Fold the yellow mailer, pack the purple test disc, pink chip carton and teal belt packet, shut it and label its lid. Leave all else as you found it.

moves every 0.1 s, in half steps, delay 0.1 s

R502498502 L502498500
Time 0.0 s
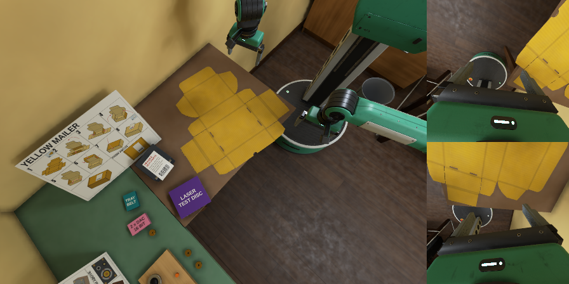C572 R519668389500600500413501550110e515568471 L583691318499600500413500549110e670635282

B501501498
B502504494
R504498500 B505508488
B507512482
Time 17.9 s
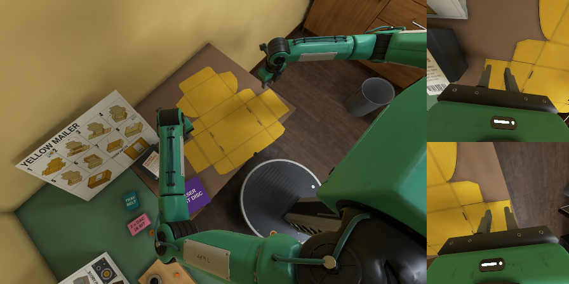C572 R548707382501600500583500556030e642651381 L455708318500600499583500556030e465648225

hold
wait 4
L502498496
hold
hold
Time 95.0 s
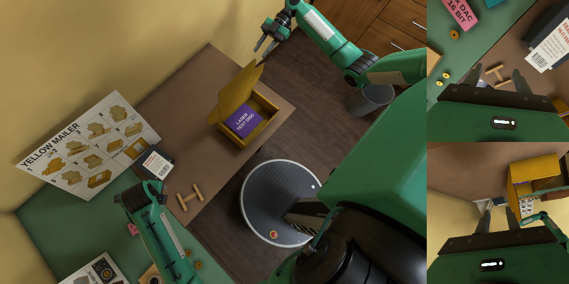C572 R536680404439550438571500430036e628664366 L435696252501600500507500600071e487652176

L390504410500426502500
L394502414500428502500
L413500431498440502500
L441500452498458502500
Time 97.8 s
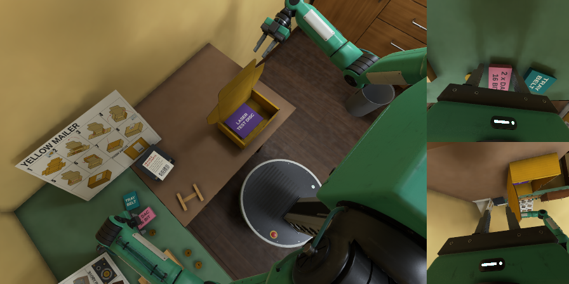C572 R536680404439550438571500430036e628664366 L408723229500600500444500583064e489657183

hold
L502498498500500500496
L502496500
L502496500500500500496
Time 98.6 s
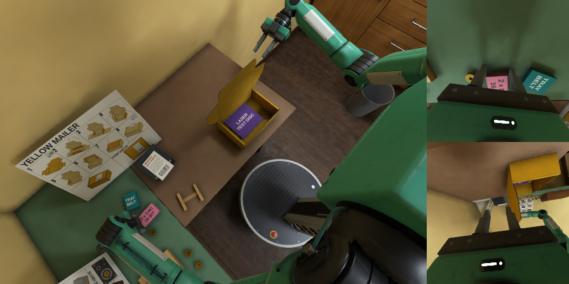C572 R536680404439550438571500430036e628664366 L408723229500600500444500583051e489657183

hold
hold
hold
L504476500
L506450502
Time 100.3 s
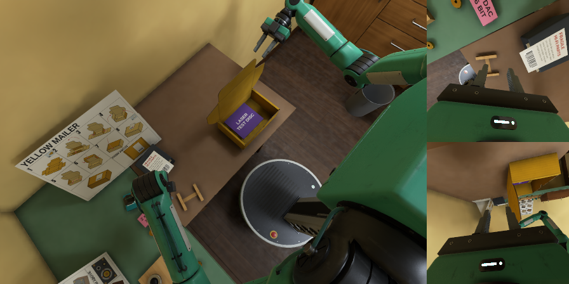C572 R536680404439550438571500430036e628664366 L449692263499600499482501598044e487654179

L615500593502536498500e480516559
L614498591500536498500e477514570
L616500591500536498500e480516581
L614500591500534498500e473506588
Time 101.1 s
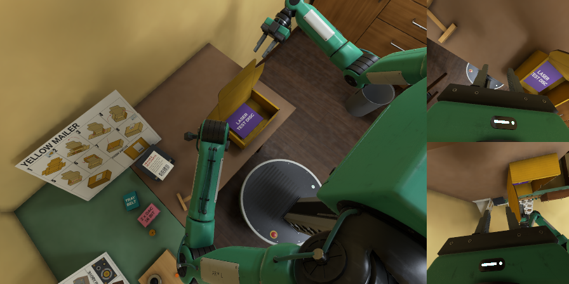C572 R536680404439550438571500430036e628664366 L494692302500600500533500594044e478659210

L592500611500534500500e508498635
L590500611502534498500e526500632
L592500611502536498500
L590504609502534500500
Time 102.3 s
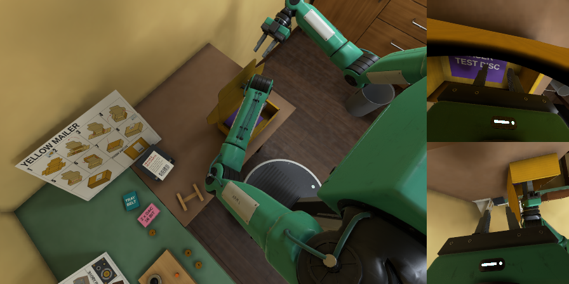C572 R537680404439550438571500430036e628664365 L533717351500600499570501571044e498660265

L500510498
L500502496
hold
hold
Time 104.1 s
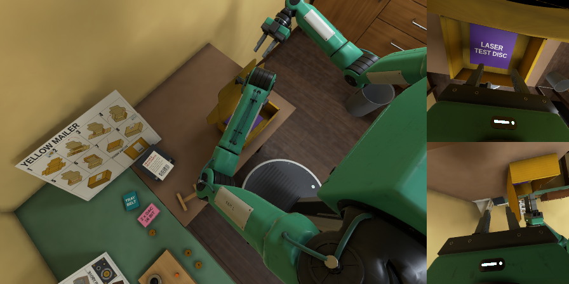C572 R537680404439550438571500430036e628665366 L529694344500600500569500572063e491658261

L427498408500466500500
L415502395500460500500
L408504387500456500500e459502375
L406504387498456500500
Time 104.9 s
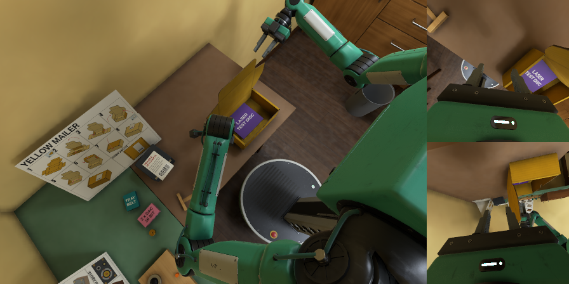C572 R537680404439550438571500430036e628664366 L494694302501600501519499598063e477658215

L393504404498456502500
L391504408498456502500
L389504408500456500500
L390504410500456500500
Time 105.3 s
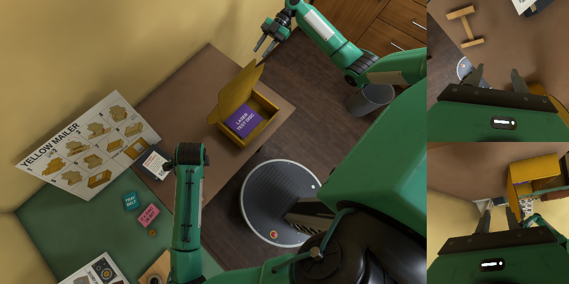C572 R536680404439550438571500430036e628664366 L471695282500600500487500599063e473649191

L389502408500456500500
L390502410500456500500
L389502408500456502500
L390504410500456502500e496450452
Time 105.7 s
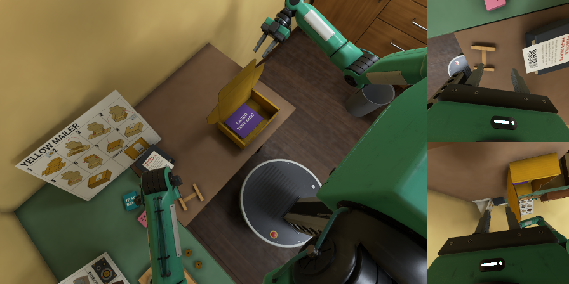C572 R536680404439550438571500430036e628664366 L448696263501600500456500590063e473638174

L390502410500456502500
L390502412500458500500
L406502421500464500500
L426500438500470502500
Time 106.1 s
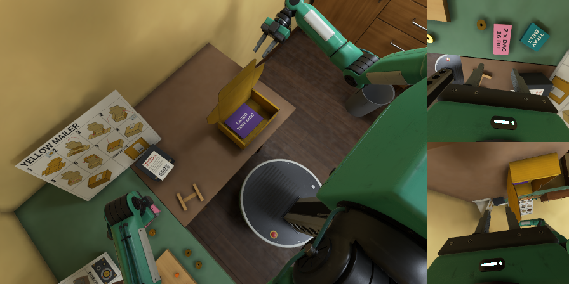C572 R536680404439550438571500430036e628664366 L425697244501600501431500572063e472629165

L459498463498482502500
L487498487
hold
hold
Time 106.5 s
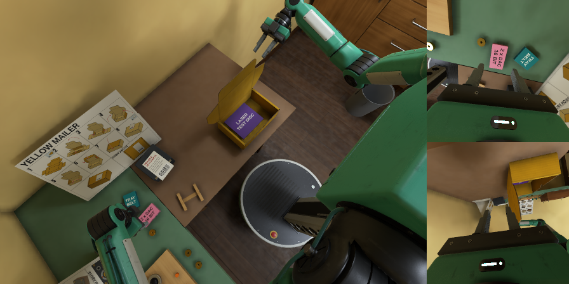C572 R536680404439550438571500430036e628664366 L417697237500600500424500564063e472626163

hold
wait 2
L504498500
L506498502
hold
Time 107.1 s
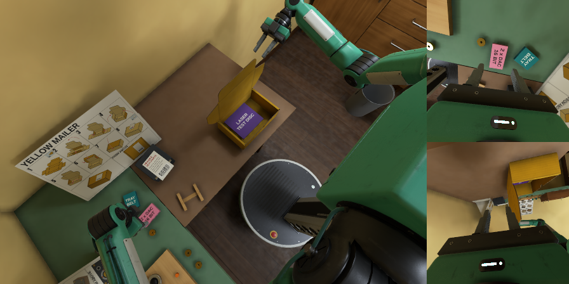C572 R536680404439550438571500430036e628664366 L417697237500600500424500565063e472626164

hold
hold
L502534500
L502572502
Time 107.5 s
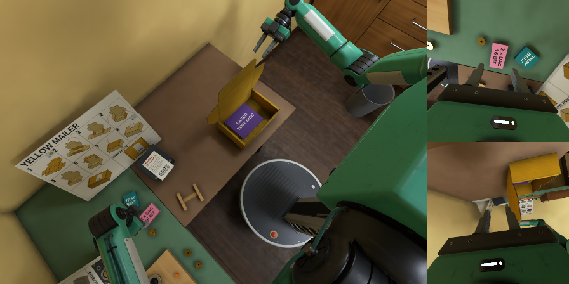C572 R536680404439550438571500430036e628664366 L418697238500600500424500565063e472627164

L504596502502502500500
L500594500
L502578498
L502552500
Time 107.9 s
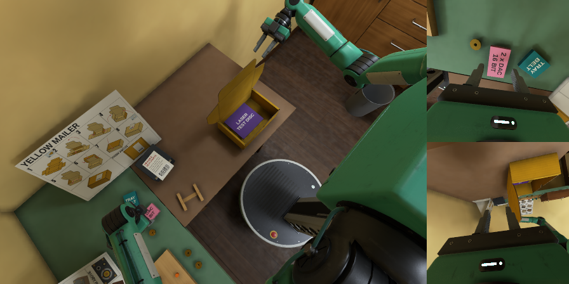C572 R536680404439550438571500430036e628664366 L418715238500600500424500565063e475636168

L502526500
hold
hold
hold
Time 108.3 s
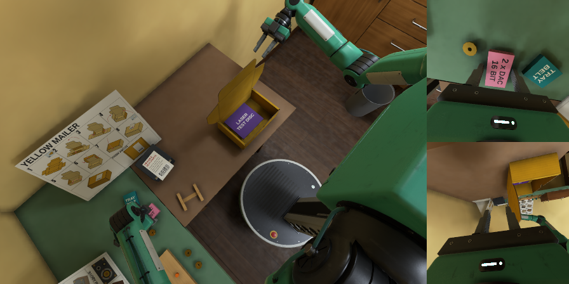C572 R536680404439550438571500430036e628664366 L418723238500600500424500565063e476639171

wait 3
L500496498
hold
hold
L502498500
L502498500500500500496
hold
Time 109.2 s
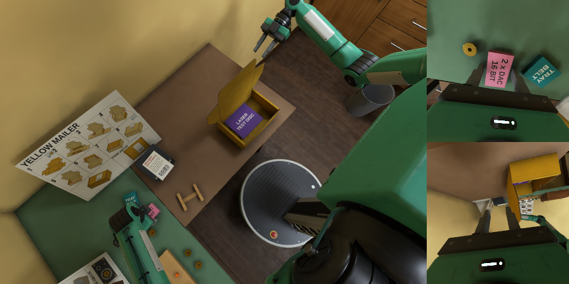C572 R536680404439550438571500430036e628664366 L418722238500600500424500565063e476639171

L502498500500500500496
hold
L502498500500500500496
hold
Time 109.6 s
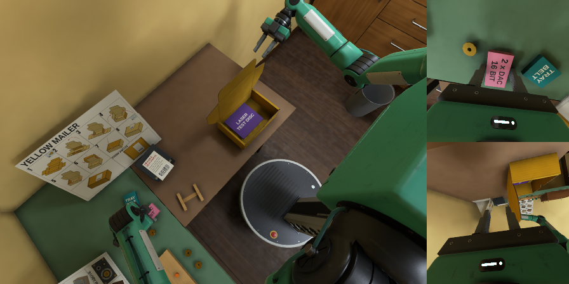C572 R536680404439550438571500430036e628664366 L418722238500600500424500565056e476639171

L502496500500500500496
hold
L502498498500500502496
L502498498
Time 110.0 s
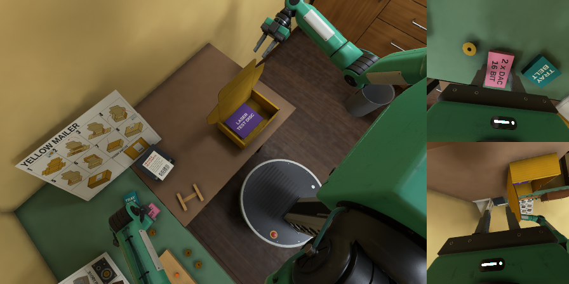C572 R536680404439550438571500430036e628664366 L418722238500600500424500565050e476639171

L502498498500500500496
hold
L502498500
hold
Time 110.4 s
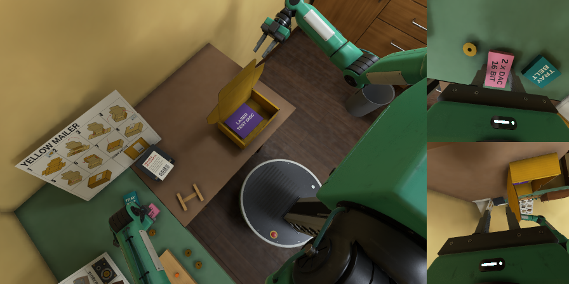C572 R536680404439550438571500430036e628664366 L418722238500600500424500565049e476639171

hold
L506474502
L508446505
L510406507e482456477
L517382513500502500500e478446474
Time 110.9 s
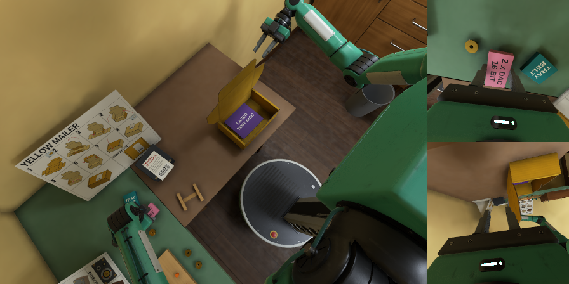C572 R536680404439550438571500430036e628664366 L418717239500600500424500565049e476637169

L532382524500508500500e479452480
L553408538500516498500
L578444558500528498500
L597472575498538500500
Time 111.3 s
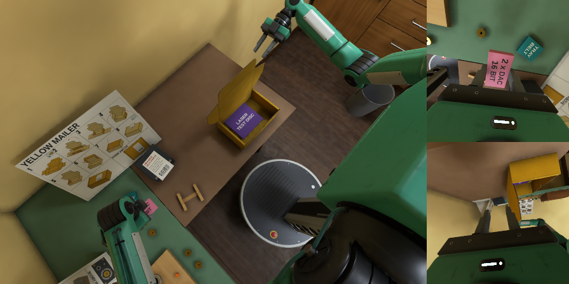C572 R536680404439550438571500430036e628664366 L424696244500600500428499570049e472628164

L610492586500542500500
L614496589500544500500
L616498589500546500500
L616498589500546500500
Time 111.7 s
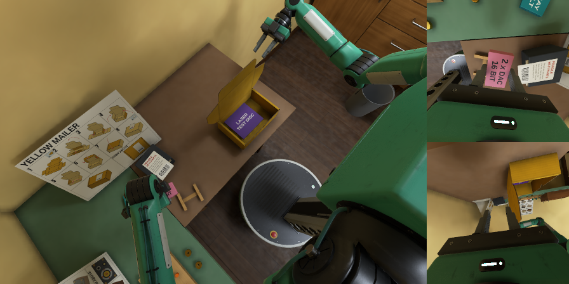C572 R536680404439550438571500430036e628664366 L445692261500600500451500587049e472634171

L616500591500546498500
L614500589500546498500
L614498589500546500500e503550594
L616498589500546500500
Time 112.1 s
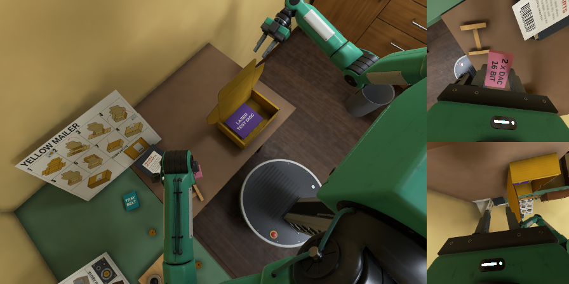C572 R536680404439550438571500430036e628664366 L468692280500600500482500598049e472646187

L611498592502544500500
L607500594502544498500
L603500602500546498500
L596498605500546500500
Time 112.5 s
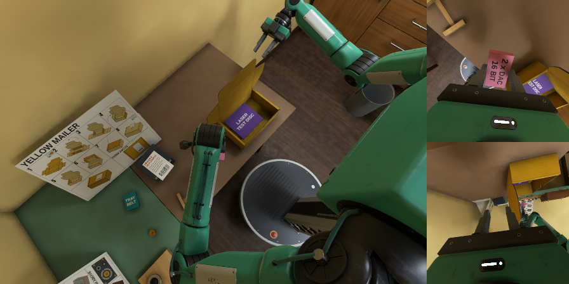C572 R536680404439550438571500430036e628664366 L491692299500600500515500599049e475656209

L590498609500546500500e520510634
L590498609500544500500e524500632
L590500609502544498500e532496631
L590504609502544498500e541492625
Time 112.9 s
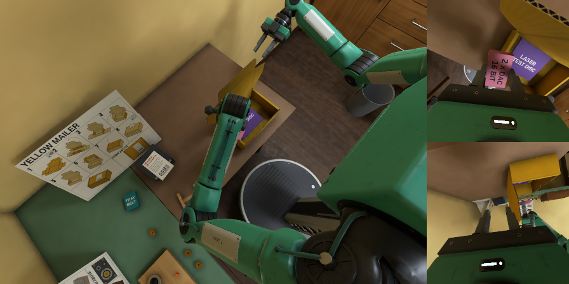C572 R536680404439550438571500430036e628664366 L510692322499600499546501589049e480659237

L583518602502536498500e548490612
L575536592502526500500e553492594
L557568570502514500500e552502562
L537592547502506500500e546510533
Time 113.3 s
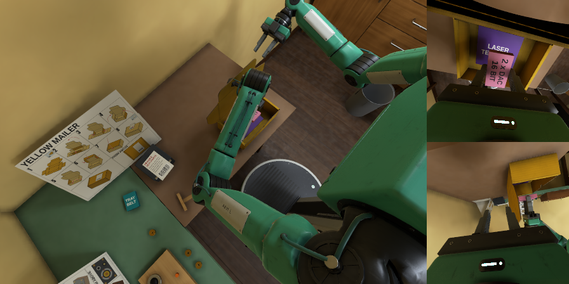C572 R537680405439550438571500430036e628664366 L528696345500600499568501573049e489657261

L516600521
L506588502
L498560496
L498530496
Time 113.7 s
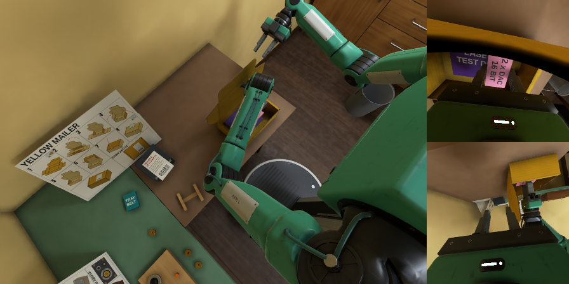C572 R537680404439550438571500430036e628664365 L533715351499600500570501571049e497660265

L498510496
hold
hold
L500504496500500500517
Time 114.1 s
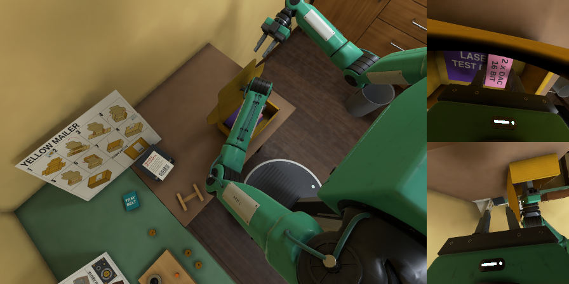C572 R537680404439550438571500430036e628664366 L533719351499600500570500571049e498661264

hold
hold
hold
hold
hold
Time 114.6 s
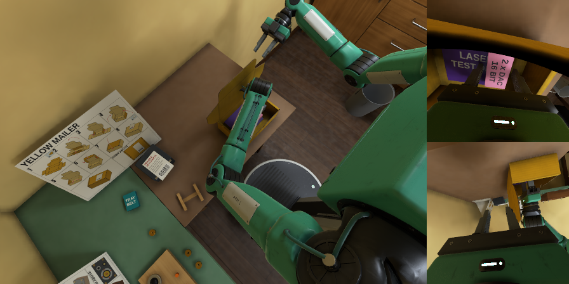C572 R537680404439550438571500430036e628664366 L533719351499600500570500571066e498661264

L498468494
L499416486
L492376475e462480499
L479370460e452476492
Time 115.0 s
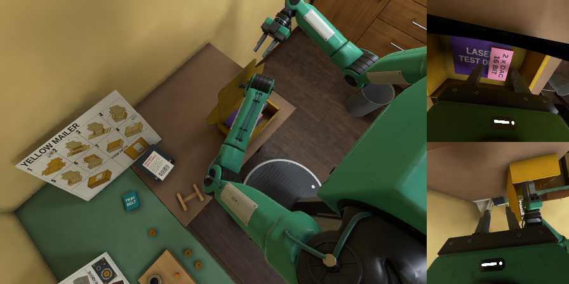C572 R537680404439550438571500430036e628664366 L533708350500600500570500571066e496660264

L466400449
L458450443498502500500
L445490430498506500500
L427502408498508500500
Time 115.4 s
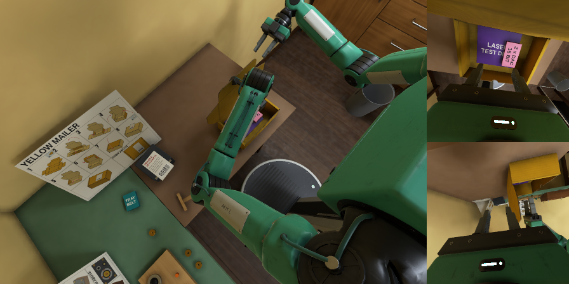C572 R537680404439550438571500430036e628664366 L526692340499600500571500570066e487657259

L412504389500510500500
L408504385500510500500e431476375
L408502387500510500500e435466375
L406502389498510500500
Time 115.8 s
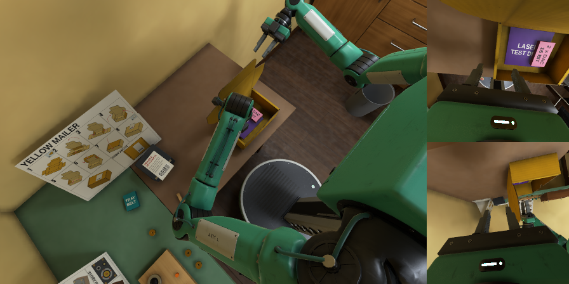C572 R536680404439550438571500430036e628664366 L508693318500600501576500565066e475655236

L402504394498510500500
L395504406500510500500
L386504417500510500500
L377502429500510500500
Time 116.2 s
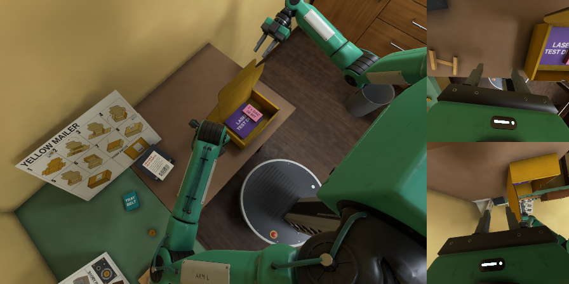C572 R537680404439550438571500430036e628664366 L487694297500600501580500559066e464645209

L370502434500510500500
L370502438500510502500
L372502438500510502500
L370502438500510502500e485446455
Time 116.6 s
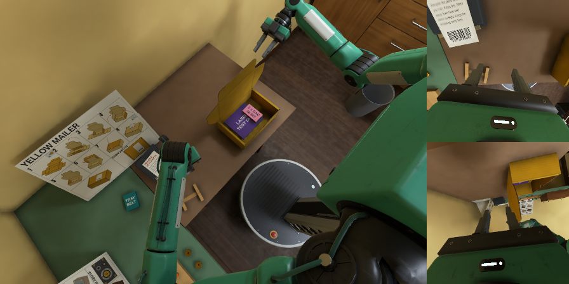C572 R536680404439550438571500430036e628664366 L460695284500600500585500553066e459633192

L368502438500510500500e487450463
L372502438500510500500e490458473
L370502438500510502500
L370502438500510502500
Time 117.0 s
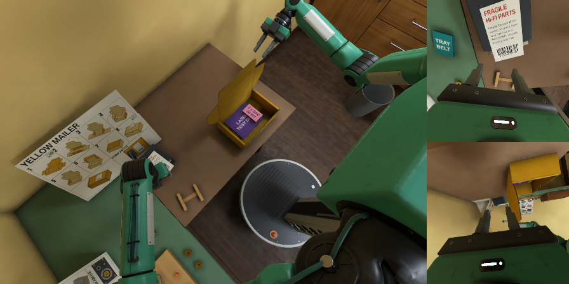C572 R536680404439550438571500430036e628665366 L433696271501600500588499547066e457622183

L370502438500510502500
L370500438500510502500
L386500445500508502500
L413502457500506502500
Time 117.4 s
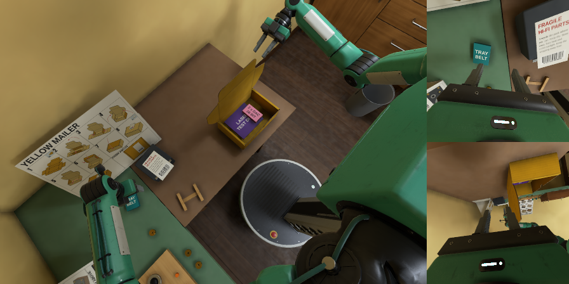C572 R536680404439550438571500430036e628664366 L406697258501600500591499541066e456618182

L446500474500504502500
L479498488
hold
hold
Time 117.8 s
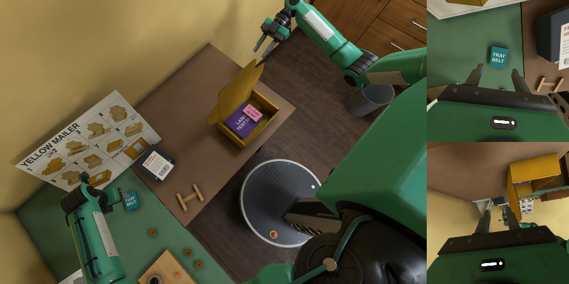C572 R536680404439550438571500430036e628664366 L396697253500600501592499538066e455618184

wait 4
L504498500
hold
hold
hold
L504534500500500500503
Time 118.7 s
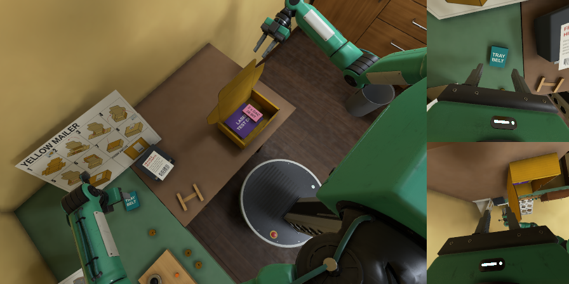C572 R536680404439550438571500430036e628664366 L396697253500600500592500539066e455618184

L506572500
L508598501
L506596498
L506578498500500502503
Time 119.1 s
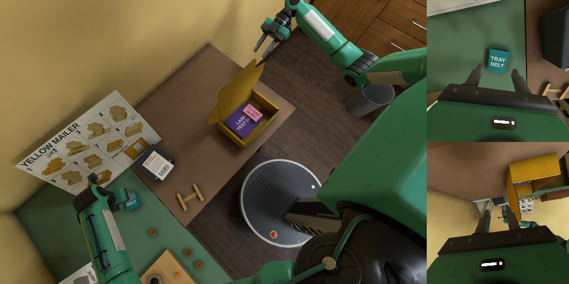C572 R536680404439550438571500430036e628664366 L397710253500600500592500539066e456624187

L504552498500500502503
L502524498
L502506498
hold
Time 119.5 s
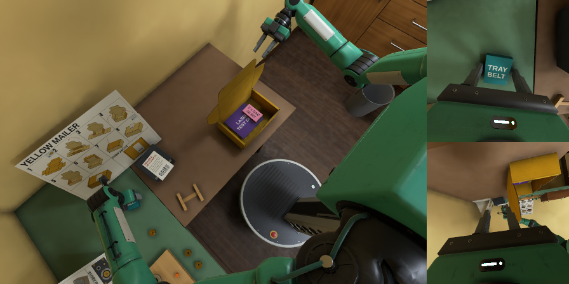C572 R536680404439550438571500430036e628664366 L397723253500600500592500539069e458630192

hold
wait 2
L502498500500500500496
hold
L502498500500500500496
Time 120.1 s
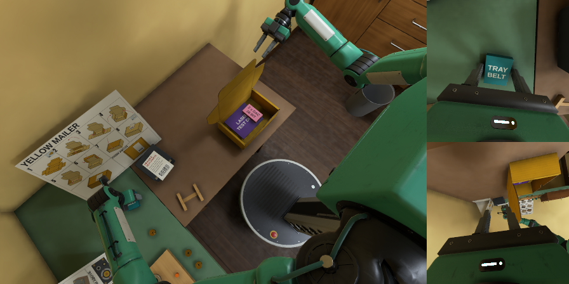C572 R536680404439550438571500430036e628664366 L397723253500600500592500539065e458630192

L502496500500500500496
L502496498500500500496
L502496498500500500496
L502498498500500500496
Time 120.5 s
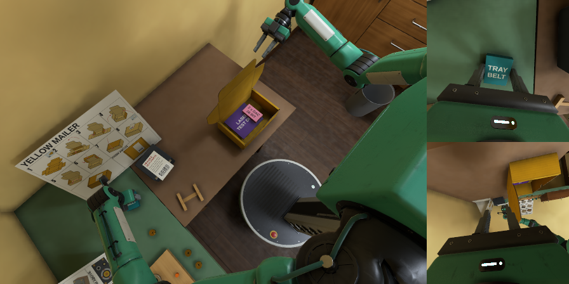C572 R536680404439550438571500430036e628664366 L397723253500600500592500539057e458630192

L502498500500500500496
L502498500500500500496
hold
L504498500500500500496
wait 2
